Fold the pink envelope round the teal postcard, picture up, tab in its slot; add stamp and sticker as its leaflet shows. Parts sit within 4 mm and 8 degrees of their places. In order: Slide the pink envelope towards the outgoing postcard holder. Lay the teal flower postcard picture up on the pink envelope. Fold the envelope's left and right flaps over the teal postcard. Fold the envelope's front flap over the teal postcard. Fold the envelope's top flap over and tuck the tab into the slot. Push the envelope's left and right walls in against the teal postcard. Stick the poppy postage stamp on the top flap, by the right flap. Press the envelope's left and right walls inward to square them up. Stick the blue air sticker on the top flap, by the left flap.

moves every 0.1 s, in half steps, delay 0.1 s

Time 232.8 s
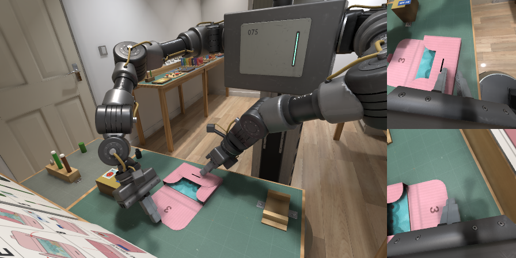C528 R466614340540587470440500420000e446522417 L500611382441579518558526577022e571526322

R507510509
R503506507
R500502502502500500536
R496500501505500505500
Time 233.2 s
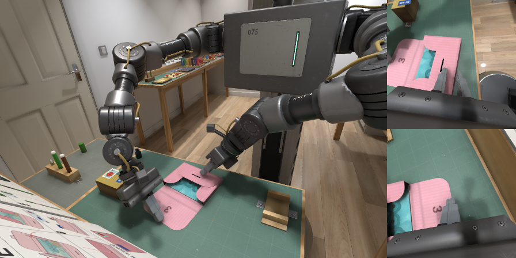C528 R467615341540587470440500420000e445522418 L500611382441579518558527577022e571526322

R494496501507500507500
R494496499505500507500
hold
hold
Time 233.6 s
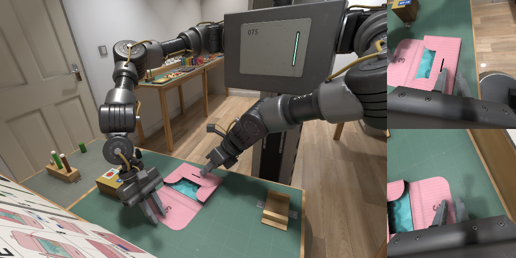C528 R467615342537589472440500420028e447520417 L500611382441579518558527577022e571526322

hold
hold
hold
hold
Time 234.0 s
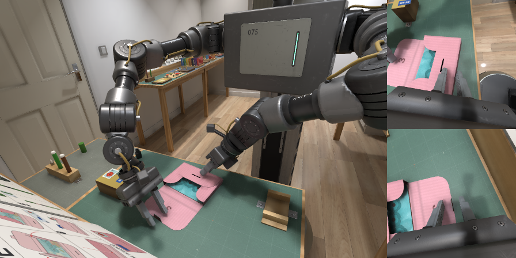C528 R466615342536589473440500420036e447520416 L500611382441579518558527577022e571526322

hold
hold
hold
R500502500
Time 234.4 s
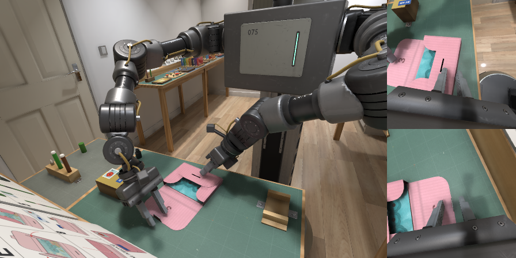C528 R466615342536589473440500420036e447520416 L500611382441579518558527577022e571526322

R498504500500500500464
hold
hold
R500500500
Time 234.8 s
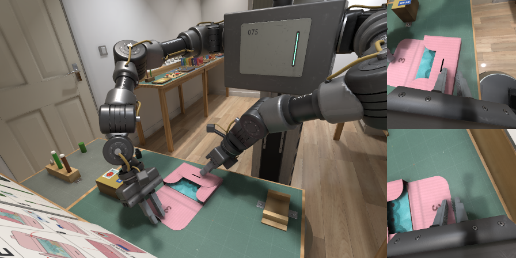C528 R466615342536589473440500420011e447521416 L500611382441579518558527577022e571526322

hold
hold
R500498500498500502500
R502486502488500510500
R503472505477500518500 L502506500
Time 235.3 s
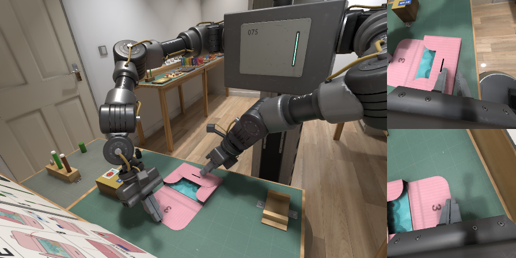C528 R466615342536589472440499420000e447520417 L500611382441579518558527577022e571526322

R505464509470500523500e461466552
R508464512467500525500
R512464514468498523500
R513466516470498523500
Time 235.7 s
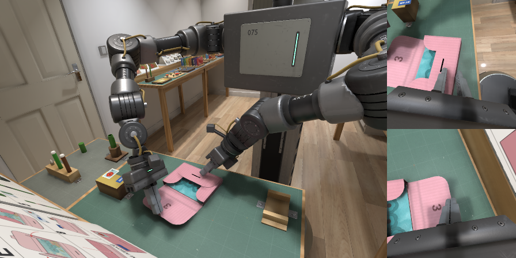C528 R467609343522586455441475423000e439515426 L500611382441579518558527577023e571526321

R517470519470498523500
R519472521470498521500
R520476524474498520500
R520482524479498517513
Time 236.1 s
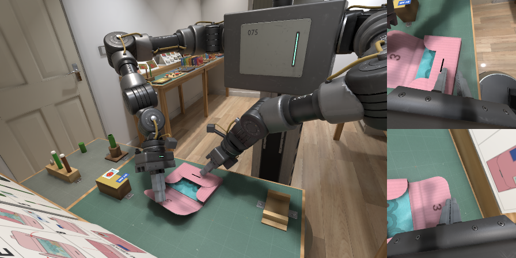C528 R469602346508577436448449432000e434514435 L500611382441579518558526577022e571526321

R513492518488498508500
hold
R502504502
hold
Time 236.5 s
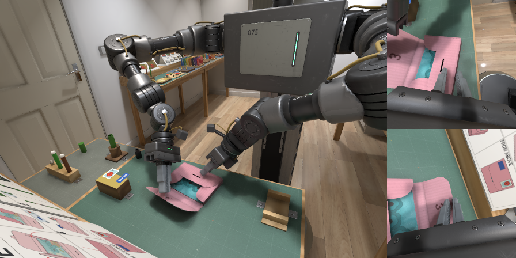C528 R472599349503570429452438438013e433516439 L500611382441579518558527577022e571526321

hold
R499500496502500498500
R491498480512500490500
R482498464523500482500
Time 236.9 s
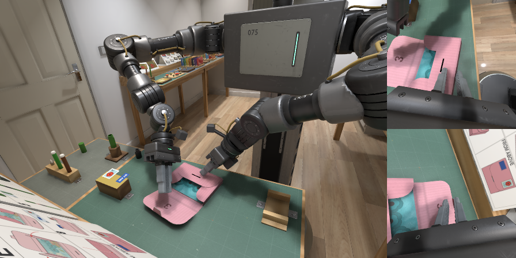C528 R472599349503571429452439437013e433516439 L500611382441579518558527577022e571526322

R471506455532500477500
R469516454535500475500
R477528456535500475500
R489538460533500475500
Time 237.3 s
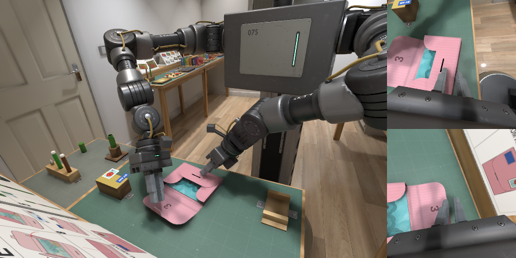C528 R467600341514581444445459427013e437511430 L500611382441579518558527577022e571526322

R505550468533500473500
R514556478535500473500
R515552494535500475500
R513538504532500477500
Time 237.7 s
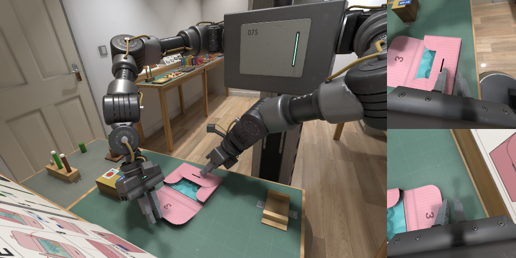C528 R467609335530588464440488421013e447517416 L500611382441579518558527577022e571526322

R509516510530500477500
R507494509528500478500
R507480509525500484500
R509474510520500491500
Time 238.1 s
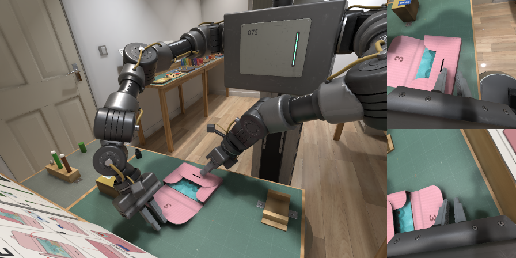C528 R469613336544588483440514421013e458523406 L500611382441579518558527577022e571526322

R512468514514498500500
R517466519509498510530
R515468519505496519500
R511474516504494527500
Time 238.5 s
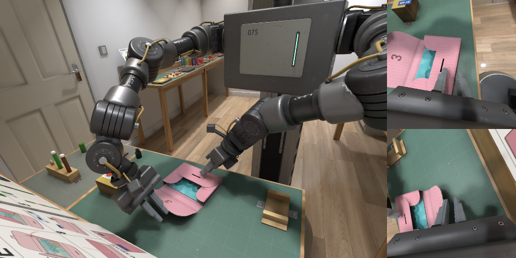C528 R471607339545589492441523423013e461518403 L500611382441579518558527577022e571526322

R519480521503494531500
R529488535501496531500
R532496542499498530500
R533504544499498532500
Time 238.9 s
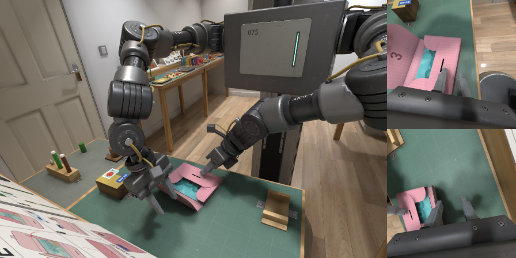C528 R475603343527596495440513421043e458508405 L500611382441578518558527577022e571526322

R532516540499498532500
R529526533499498528500
R519534521499500518500
R508538512501500508500
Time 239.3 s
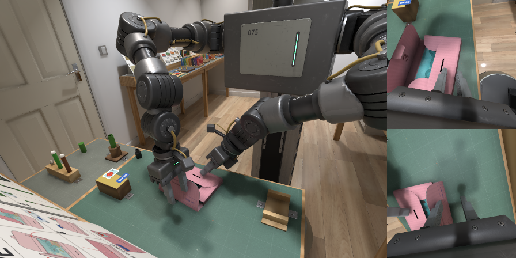C528 R481605351506600494440499420043e458503405 L500611382441579518558527577022e571526322

R489536490502500502500
R476528472
R480516474
R492506487
